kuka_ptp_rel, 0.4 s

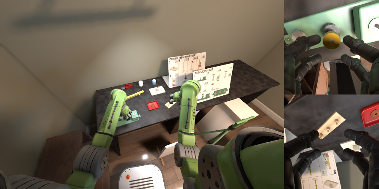R joints 16 -17 55 92 51 -135 -40, 505 -318 181, 38 -10 -92, 27 96 0, 39, tips 18 -28 147, 18 28 147, -18 28 146, -18 -27 146. L joints -17 -20 86 32 42 -121 143, 481 71 80, 0 0 -100, -11 -99 0, 34, tips 18 25 146, 18 -25 147, -18 -25 146, -18 25 147. Torso joints 722. Base. Head -8 50. Camera 109 -12 774, 64 -9 -77, -14 -99 0

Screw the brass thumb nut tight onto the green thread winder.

L: PTP_REL {A1 -0.05, A2 0.16, A3 -0.22, A4 0.02, A5 0.00, A6 -0.02, A7 -0.85}
L: GRIP(21.4)
L: SET_thumb({thumb_x 0.0, thumb_y -7.0, thumb_z 0.0})
L: SET_index({index_x 0.0, index_y 7.6, index_z 0.1})
L: SET_middle({middle_x 0.0, middle_y 5.0, middle_z -0.1})
L: SET_ring({ring_x 0.0, ring_y -7.5, ring_z -0.1})
